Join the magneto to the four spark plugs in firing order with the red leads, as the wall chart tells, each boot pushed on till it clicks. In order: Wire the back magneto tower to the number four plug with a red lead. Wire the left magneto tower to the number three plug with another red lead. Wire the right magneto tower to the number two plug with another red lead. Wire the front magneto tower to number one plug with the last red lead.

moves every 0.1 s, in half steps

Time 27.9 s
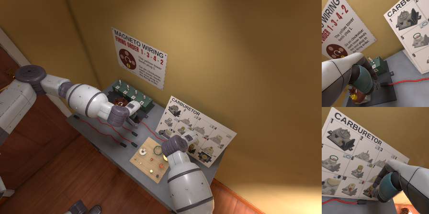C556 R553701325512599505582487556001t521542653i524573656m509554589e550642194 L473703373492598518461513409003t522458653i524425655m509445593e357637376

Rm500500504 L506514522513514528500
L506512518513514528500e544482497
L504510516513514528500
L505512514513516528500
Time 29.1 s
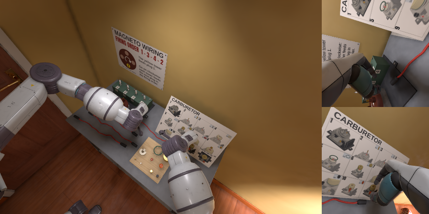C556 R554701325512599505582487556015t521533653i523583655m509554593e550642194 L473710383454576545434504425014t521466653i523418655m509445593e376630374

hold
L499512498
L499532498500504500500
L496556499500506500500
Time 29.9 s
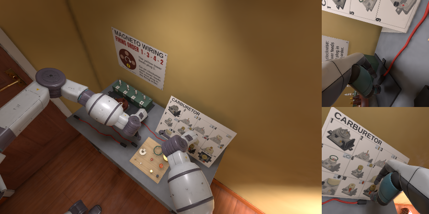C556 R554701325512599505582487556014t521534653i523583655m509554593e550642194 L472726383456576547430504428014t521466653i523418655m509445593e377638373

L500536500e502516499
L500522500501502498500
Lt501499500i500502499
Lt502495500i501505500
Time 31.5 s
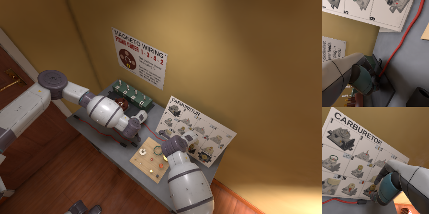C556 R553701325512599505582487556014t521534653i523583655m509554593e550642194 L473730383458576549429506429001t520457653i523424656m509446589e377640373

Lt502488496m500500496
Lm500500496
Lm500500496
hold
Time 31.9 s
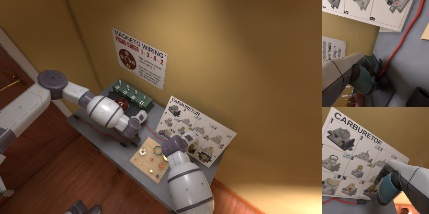C556 R553701325512599505582487556014t521534653i523583655m509554593e550642194 L473730383458576549429506429001t520456652i523424656m509446584e377640373

L496498499m500500496
L496474499
L490446497496496499500
L480424489495492497500t502488497i502515495m500499498e478460506
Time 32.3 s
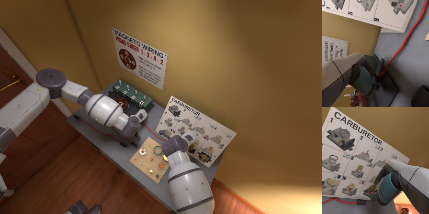C556 R554701325512599505582487556014t521534653i523583655m509554593e550642194 L472725383457577548430505429002t520458653i524426656m509446580e375638374

R494500500 L466424474493486494500t502492498i502510497e467464508
R486500505497498497500 L454430465490480491500t502490497i502512496e459472508
R470504511493496494500 L439444465489476489500t502488497i502513496e448484507
R453502521490492491500 L429452473489474487500t502486496i502514495e438486506
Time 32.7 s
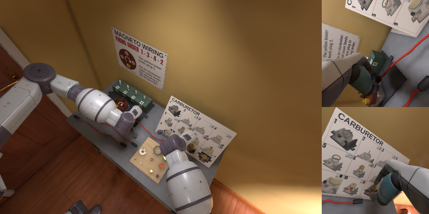C556 R551701326514599503581487558014t521534653i523583655m509554593e549642196 L463711376458582538440505421003t520459653i524427655m509445579e366632375

R433504527487490488500 L419464485490476489500t503484495i503515495e424490506
R419502532483488485500 L414476498490480489500e412494503
R410504536479486484500 L411490509492482490500i502515495e405500499
R409504538479484484500 L409498517492484490500t503485496e396500495
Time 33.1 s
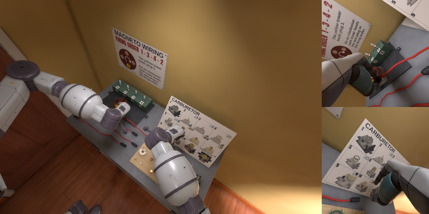C556 R536702332524597494574486566014t521534653i523583655m509554593e547641211 L446705375461588527452505412002t520458653i525427655m509445579e348631376

R411508538480486482500 L415504525494488492500t503487497i502513496e397500491
R413512539480486482500 L421506533496492493500t502491498i501509498e396500487
R414514543479486484500 L429506541495496495500t502492498i501507498e403500482
R415516546479486484500 L431508548495500495500e402496478
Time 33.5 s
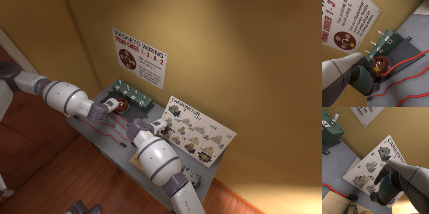C556 R518703340536592484565488575014t521534653i523583655m509554593e541639231 L430706381465591521458504409003t521459653i524426656m509445579e327631373

R417522546479486484500 L437512551497500495500m500500501
R419522549481486485500 L438510552498502493500i501509498
R423524548481486485500e442498592 L441510548t501490497i501510497
R425522546481486485500e439494589 L444510547497502495500t501489497i502512497m500500499
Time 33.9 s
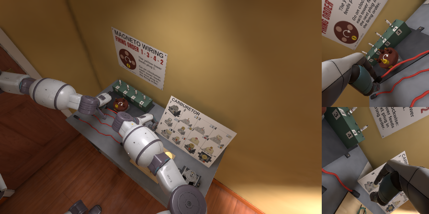C556 R502708349549584475556492583014t521534653i523583655m509554593e530640251 L417709391468593519457504410003t521458653i524426656m509445580e310631368

R433520542485486486500e442498578 L451510543497502495500t501488497i502513496
R443520534487490488500e447504565 L457508536499502496500t502489497i502511496
R463510523492492492500 L473504524t502490497i502510497m500499500
R485504510 L487502511501500498500t501492498i501507498
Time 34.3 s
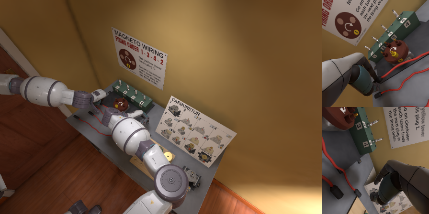C556 R490711357558576472549496587014t521534653i523583655m509554593e519639264 L408710399470594519456504410003t521458653i524426655m509444579e299631363

Lm500500501
Lt501493498
R500500500 L502500499
L500500500
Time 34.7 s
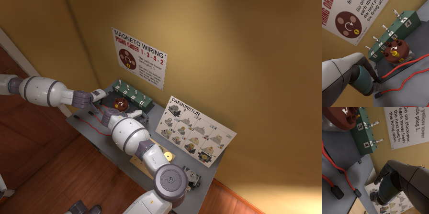C556 R490711356558576472548495588014t521534653i523583655m509554593e519639264 L408710399471594519456504410003t521459653i524426656m509444579e299631363

hold
R498500499
R498500499
hold
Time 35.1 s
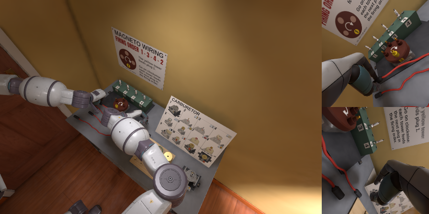C556 R490711357558576472548495588014t521534653i523583655m509554593e519639265 L408710399471594518456504410003t521459653i524426656m509444579e299631363

hold
R500504500
R503520495500502500500
R509542488500506500500
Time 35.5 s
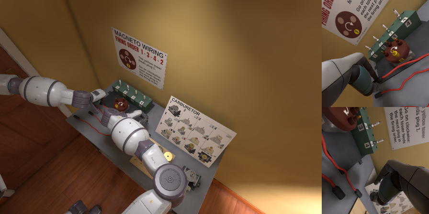C556 R490712356558576472548495587014t521534653i523583655m509554593e519640264 L408710399471594518456504410003t521459653i524426656m509444579e299631363

R513564481500508500500
R514576479500508500500e498540493
R510570484e494534498
R504558493500502500500e494528498
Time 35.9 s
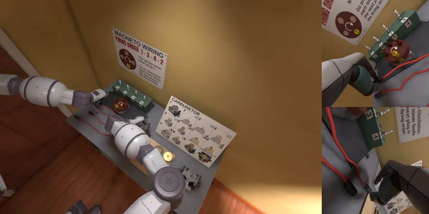C556 R493726352557576469553495585014t521534653i523583655m509554593e518648263 L408710399471594519456504410003t521459653i524426656m509444579e299631363

R501544498
R501530498
R501516498
hold
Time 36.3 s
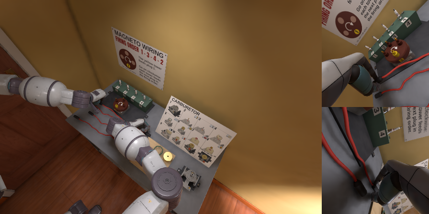C556 R492732352557576469553495585014t519534653i523583655m509554593e517652263 L408710399471594519456504410003t521459653i524426656m509444579e299631363

Rt502500501i500498500
Rt502503501i501494500
Rt502504501i501493500
Rt502506500i501492500
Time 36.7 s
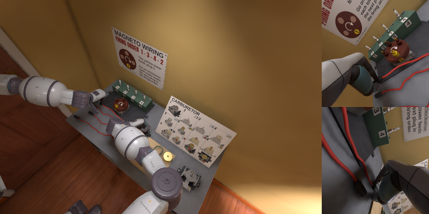C556 R492732352557576469553495585012t519536654i523582656m509554593e517652263 L408710399471594518456504410003t521459653i524426656m509444579e299631363

Rt502507499i501491499
Rt502507500i501489499
Ri502489499
Rt501504500i501488499
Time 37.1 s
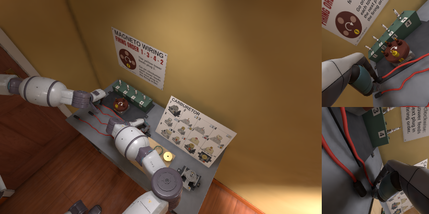C556 R492732352557576469553494585003t520542654i523578657m509554593e517652263 L408710399471594518456504410003t521459653i524426656m509444579e299631363

Rt502504498i502489497
Rt502510496i503483494m500500497
Rt503516495i504478492m500499496
Rt502518494i504476492m500499496
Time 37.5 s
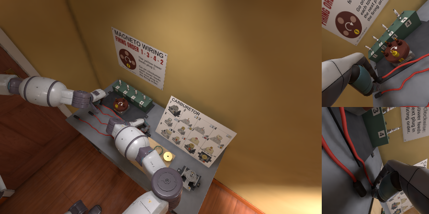C556 R493732352557576470553494585001t521544653i523576656m509554590e517652263 L408710399471594518456504410003t521458653i524426656m509444579e299631363

Ri504477492m500500496
Rm500500496
Rt502516495m500500496
Rm500500496
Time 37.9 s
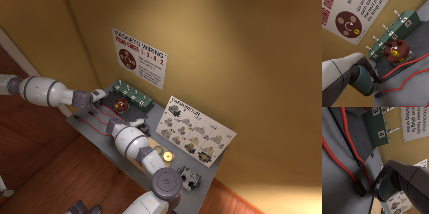C556 R493732352557576470553494585000t520544653i523576656m509554585e517652263 L408710399471594518456504410003t521458653i524426656m509444579e299631363

hold
R499506498m500500496 Lt501491498
R496492501 L499502504500502500500i501509498
R489474503 L494504509499504498500
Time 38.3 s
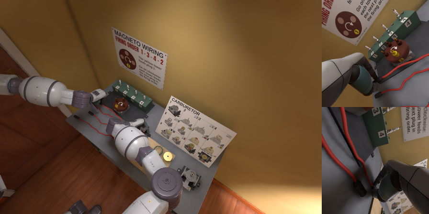C556 R492732352557576469553495585000t520544653i524576656m509554581e517652263 L408711399471594519456504410003t521458653i524426656m509444579e299631363

R480466507499502502500t502514496i503480494m500501498 L482508520499506496500t501491497m500500499
R468470510501506502500t502509498i502486496e485488519 L467512530497508495500
R451484512501510504500t502508498i502488497m500502499e471500530 L458518541497512495500t502490497i502510497
R438490516503512505500i502489497e462510535 L454520548496514493500t502489497i502512496
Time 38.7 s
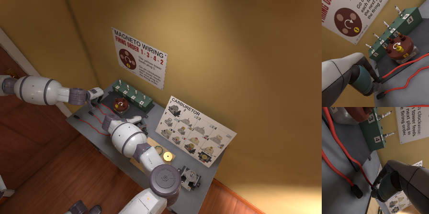C556 R486726354554578468556495583002t520542654i524575656m509555579e514650267 L403713405474595519451504413002t520458653i524426656m509444579e291631358

R434500515503512505500t502511497i502488497e458520534 L455522550496516493500t502487496i502514495
R438498516503512505500t501510497i501489497e458518532 L460520547496514493500t502485495i502515495
R447498513503510505500e464516528 L468522541498512493500t503483495i503516495
R456500509503508503500e470514521 L478526537498512493500t503481494i503518494
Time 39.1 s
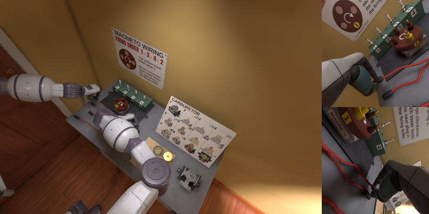C556 R473726357548580465563496578003t520542653i524575656m509556579e506654273 L395718415480596518443504418002t520457653i524427656m509444579e283631353

R467498508503506503500t502510497e477508517 L488534538496514493500
R476500506501504502500 L494540540496512493500t503482494
R487502503 L495544534497510495500
R496500501 L500540525499508496500
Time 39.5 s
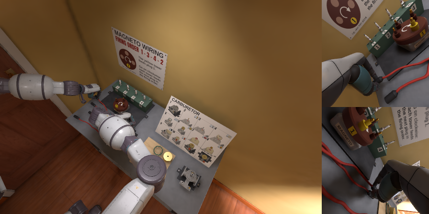C556 R467726358546582465566496575003t521542653i524575656m509556579e502655276 L393725422485597517436504423001t520457653i524427656m509444579e283632353

L501534511
L499528502t502486496i502514496
L501516498t501495499i501505499
Lt500501500i500500499
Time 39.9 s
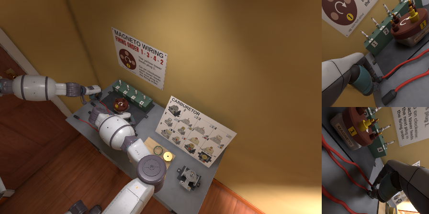C556 R467726358546582465565496575003t521542653i524575656m509556579e502655276 L393731424487598517435504424002t520457653i524426656m509444578e284633354

L500502500i500500499
Li500499500
Lt501500499
Lt501503500i500498500
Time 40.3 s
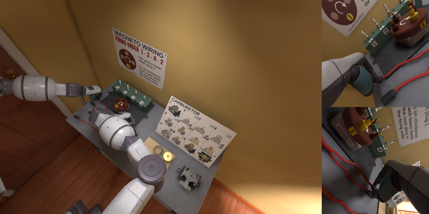C556 R467726358546582465565496575003t521542653i524575656m509556579e502655276 L393731423487598517435504424005t520459653i524424656m509444578e284633354

Lt501507500i499493499m500501503
Lt501509501i499491499m500500505
Lt501506500i499495499m500503507
Li500499500m500501508
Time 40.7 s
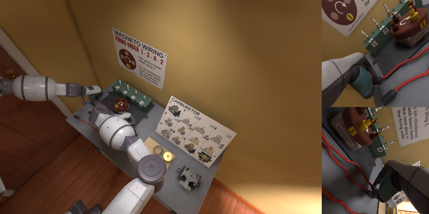C556 R467726358546582465565496575003t521542653i524575656m509556579e502655276 L393731424487598517435504424015t521467653i523416655m509446584e284633354

Lt501502500i500501500m500499505
L500498500i500501500m500499505
L500478500t501502501
L500458500501500502500t501500501m499500503
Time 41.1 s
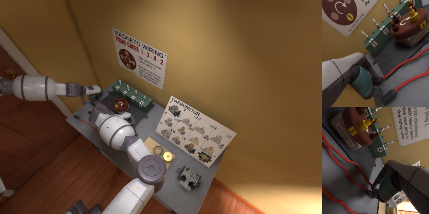C556 R467726358546582465565496575003t521542653i524575656m509556579e502655276 L393730424487598517435504424017t521469653i523417655m509446591e284633353

R500500500 L503450497508500510500t500498500
L508454494516500519500
L510460492520500524500m500500501
L510466492522500525500t500499500
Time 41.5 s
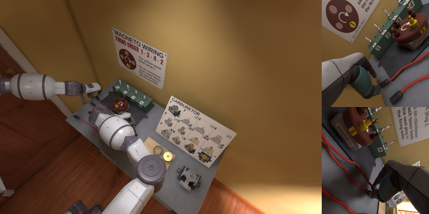C556 R467726358546582465565496575003t521542653i524575656m509556579e502655276 L394720423477594526434504425015t522467653i523417655m508446592e284632354

L510472492522500527500e528496520
L508472492524500527500e537492524
L510470492524500527500e539494525
L508474494522498527500e536500522
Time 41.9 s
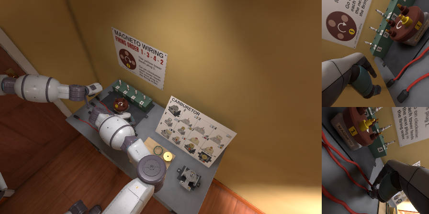C556 R467726358546582465565496575003t521542653i524575656m509556579e503656276 L395714422461583541433505426015t522466653i523417655m508446593e290631358

L505484495514500516500
L502494499506500508500
hold
L500500500
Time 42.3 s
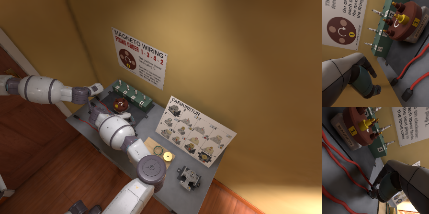C556 R467726358546582465565496575003t521542653i524575656m509556579e502655276 L395711422455576546433505426015t522466653i523417655m508446593e293631360

hold
hold
R502500499 L501502498
R502500499
R502500499 L502500499
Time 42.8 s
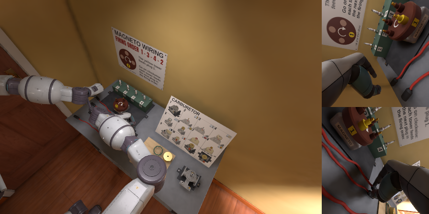C556 R468726358546582465565496575003t521542653i524575656m509556579e503655276 L395711422454576546433504426015t522466653i523417655m508446593e294631360

hold
L500500500
hold
L498510499
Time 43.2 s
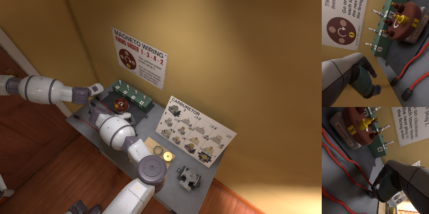C556 R468726358546582465565496575003t521542653i524575656m509556579e503655276 L395711422454576546433504426015t522466653i523417655m508446593e294631360

L499528498500502500500
L497550497500504500500
L494568498500504500500
L494574498500504500500
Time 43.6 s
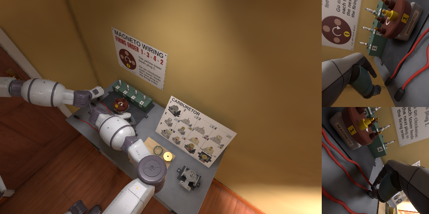C556 R468726358546582465565496575003t521542653i524575656m509556579e503655276 L395720421455576546432504427015t522466653i523417655m508446593e295634360

L497566497
L499550498
L500534500
L500522500e507500504
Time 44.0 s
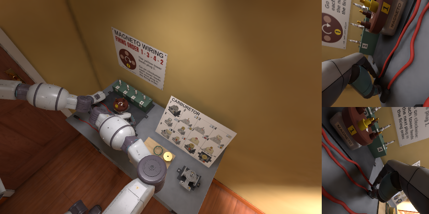C556 R468726358546582465565496575003t521542653i524575656m509556579e503655276 L394732421456576547431504428015t522466653i523417655m508446593e297637361

L500510500
hold
hold
Lt502497500i500503500
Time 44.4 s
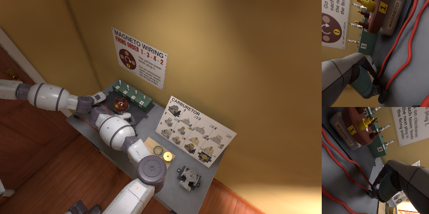C556 R468726358546582465565496575003t521542653i524575656m509556579e503655276 L394732421456576547431504428014t519466653i523417655m508446593e298637362

Lt502495500i500505500
Li501505500
Lt502495500i501506500
Lt502496500i501507500
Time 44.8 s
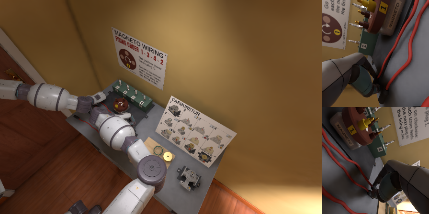C556 R468726358546582465565496575003t521542653i524575656m509556579e503655276 L395732421456576547431505428008t520461653i523420656m508446593e298637362

Lt502496500i501507499
Lt501496500i501509499
Lt501496500i501509499
Lt501500500i500504499
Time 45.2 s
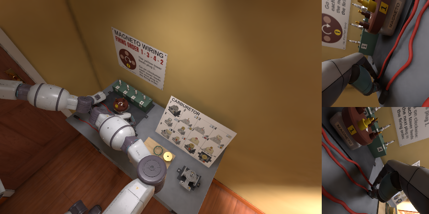C556 R468726358546582465565496575003t521542653i524575656m509556579e503655276 L395732421456576548431505428004t520459653i523423656m508446593e298637362

Lt502494498i502509497m500500499
Lt502488496i502515495m500500496
Lt503483494i504520493
Li503519493m500500496
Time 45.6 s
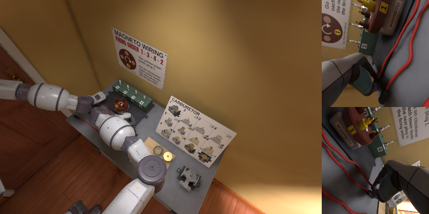C556 R468726358546582465565496575003t521542653i524575656m509556579e503655276 L395732421456576548431505428001t521457652i524424655m508446589e298637362

Li503520493m500500496
Lm500500496
Lm500500496
hold
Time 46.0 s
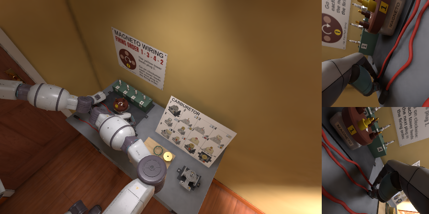C556 R468726358546582465565496575003t521542653i524575656m509556579e503655276 L395732421456576548431505428001t521457652i524425655m508446584e298637362

R503488503503502503500 L496496499497498497500m500500496
R510464509512506507500 L498470499491494487500
R521440516519508513500 L502444501488492476500t502486496i503517495m500500496
R528428520524510517500e540478474 L508426500485488469500t501488497i502514496m500499497
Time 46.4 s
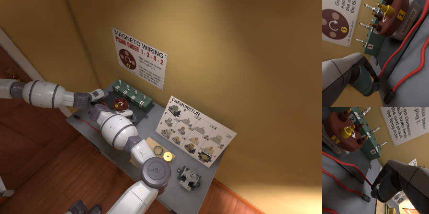C556 R470718361539588471569493572003t521542653i524575656m509556579e506654273 L395725421464584541435509425002t521458653i524426655m509445580e293635359

R533430525528512520500e541480470 L512428501486486467500t501492498i502509497
R533438532530510520500e535488470 L518436503484486467500t501492498
R534448536528510520500e531496471 L518446503484486467500i501508498
R529460537528512520500t502511497i502488496e526504474 L514458502484486467500
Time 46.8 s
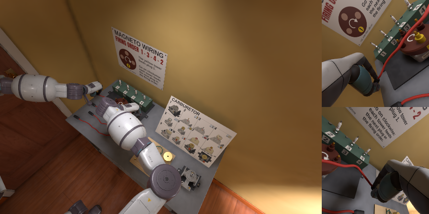C556 R476706368524596487576490565003t521542653i524575656m509556579e514650267 L399713420481594528446514417003t521459653i524425655m509445578e287632356

R523470537528512520500t502510498i502489497e520510479 L513466499484486467500
R523472537530512518500 L515470500485486465500
R521478539530510518500t502511497 L515478498485486465500
R523482539530510520500 L516484496484486467500
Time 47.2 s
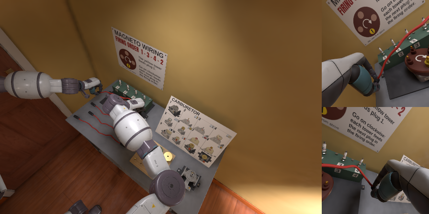C556 R480700377510599506582489556003t521543653i524575656m509556579e517653263 L403707420503599516458516410003t521459653i524425655m509445578e283631353

R521486539528512520500t502513496i502486496 L516488496484486467500
R521488537530512520500t501514496i502484495e507524481 L516492496486486467500
R519488536530510518500t502515495i503482494e510522478 L516494496487486465500
R520490534530510518500t502517494i503481493e508526479 L516498494485486465500
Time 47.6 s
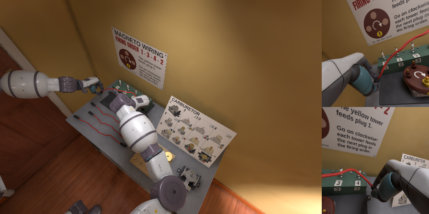C556 R484697386497597526588491547002t520543653i524575656m509556579e519658259 L408706418525597507472514405003t521459653i524425655m509445578e280631350

R520490534530512520500t503519494i503479493e505532483 L515502492484486467500t501491498i501509497
R520486534530512520500i503480493e503530482 L517502492484486467500t501492498i501508497
R522484533530512518500t503519494 L519502491485486465500
R523480531530512518500 L525498492485486465500i501508498
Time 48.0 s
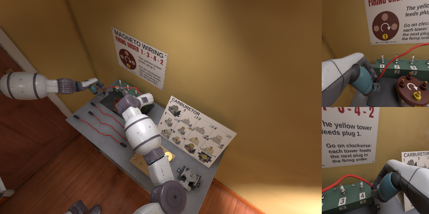C556 R488694394487588546593495538002t520543653i524575656m509556579e520664256 L412705416547588500485508402003t521459653i524425655m509445578e278631349

R523482531530512520500 L534496490484486467500t501490498i501509498
R522478533530510520500 L550488493486486467500t501491498i501508498
R520482532528510518500e496526491 L568480495486486467500t501492498
R516484531525510515500e495520497 L583470498487488472500
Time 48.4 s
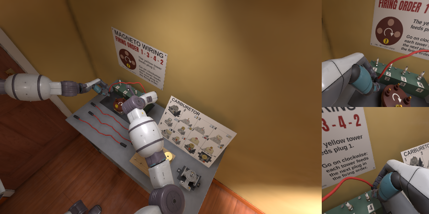C556 R492689401479575563595501530002t520543653i524575656m509556579e519670253 L425702414567575497496500400003t521458653i524425655m509445578e281632351

R511488528521508514500e492518500 L587464501490490477500e552502537
R508490525518506511500 L581464501493492481500
R506492516512504507500t504517495i503482494 L560474502495494486500t502490497i502510497
Rt503511497i502488497m500500499 L529488500t501491497
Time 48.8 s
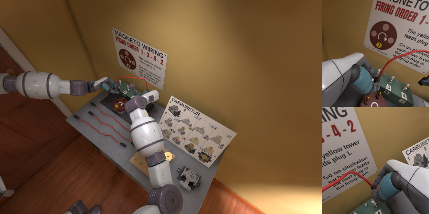C556 R493687406477566571596505527002t520543653i524575656m509556579e517673254 L440695415575566497500495400003t521458653i524425655m509445578e290633358

R498498501502502501500t503510497i502489497 L506496500t501489497i502511497
R498500499i501490497 Lt501492498i501508498
hold
hold
